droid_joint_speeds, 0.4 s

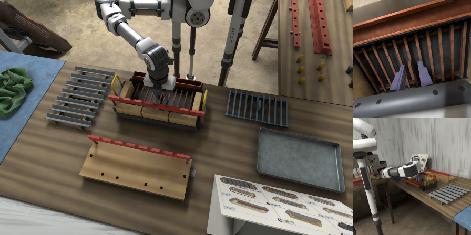R joints 65 97 -82 129 -79 92 -126, 608 -1 60, 0 -1 -100, -19 98 -1, 28. Torso joints 513. Base. Camera 1013 267 770, -42 -22 -88, -41 91 -3

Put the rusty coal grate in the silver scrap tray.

[0.00, 0.00, 0.00, 0.00, 0.00, 0.00, 0.00, 1.00, 0.000, 0.000, 0.000, 0.000]
